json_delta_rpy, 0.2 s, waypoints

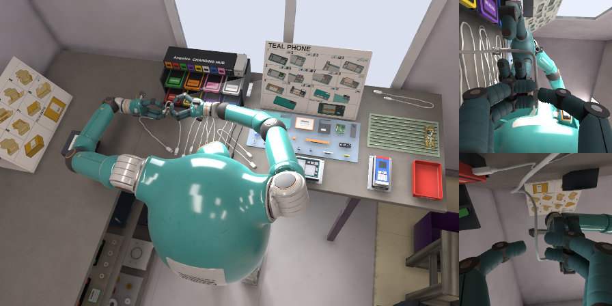R 443 306 126, -2 100 2, -100 -2 6, 22, tips 0 -20 130, 12 19 130, -12 19 130. L 393 306 162, 10 -99 -6, 0 -6 100, 2, tips 0 11 129, 12 -8 130, -12 -8 130. Base. Camera -354 -241 1348, 44 18 -88, 21 -97 -9

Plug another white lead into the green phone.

{"right": {"position": {"x": 0.1, "y": -0.1, "z": 0.0}, "rotation": {"roll": 0.0, "pitch": 0.0, "yaw": -0.1}, "grip": 0.13, "thumb": {"thumb_x": 0.0, "thumb_y": 6.0, "thumb_z": 0.0}, "index": {"index_x": 0.0, "index_y": -4.0, "index_z": 0.0}, "middle": {"middle_x": 0.0, "middle_y": -4.0, "middle_z": 0.0}}, "left": {"position": {"x": 0.0, "y": 0.1, "z": 0.0}, "grip": 0.00, "thumb": {"thumb_x": 0.0, "thumb_y": -8.0, "thumb_z": -5.2}, "index": {"index_x": 0.0, "index_y": 6.1, "index_z": -3.3}, "middle": {"middle_x": 0.0, "middle_y": 6.0, "middle_z": -3.3}}, "base": {"forward": 0.0, "left": 0.1, "turn_left": 0.0}}
